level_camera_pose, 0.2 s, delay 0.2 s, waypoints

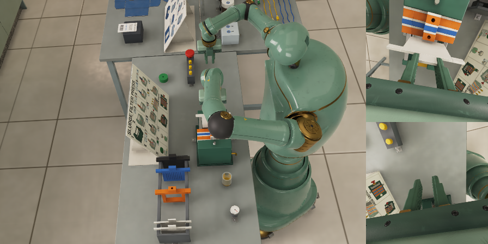R 33 1345 1316, 1 100 1, 100 -1 2, 20. L 34 1317 988, 1 100 0, -100 1 -1, 31. Base. Camera 1584, -6 81 58, 100 7 0
R508836579501600501600499502020 L508829497501600500400501499031 B500500500

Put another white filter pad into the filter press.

L508842498500600500400500499000
